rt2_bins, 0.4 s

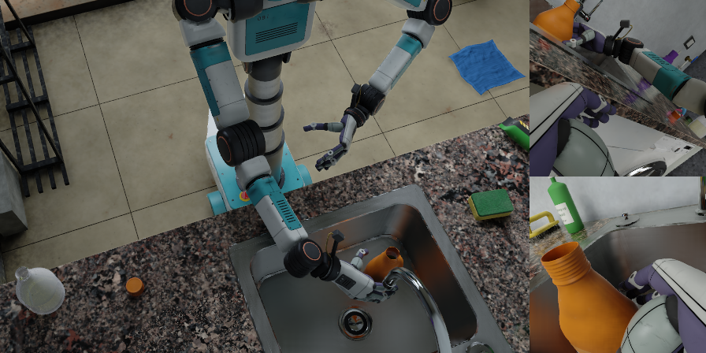R 685 47 892, -20 80 -57, 97 23 -2, 93, tips 15 -10 122, 21 103 119, 4 105 123, -12 105 120, -28 101 98. L 306 30 912, -11 -98 -14, -99 11 0, 93, tips 15 10 122, 21 -104 119, 4 -105 123, -13 -106 120, -28 -101 99. Camera 1021 -416 2249, -44 19 -88, 35 94 2

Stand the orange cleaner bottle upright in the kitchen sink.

0 117 101 190 128 128 128 0 128 128 128 128 128 128 128 128 128 128 128 128 128 128 128 128 128 128 128 128 128 0 128 128 128 128 128 128 128 128 128 128 128 128 128 128 128
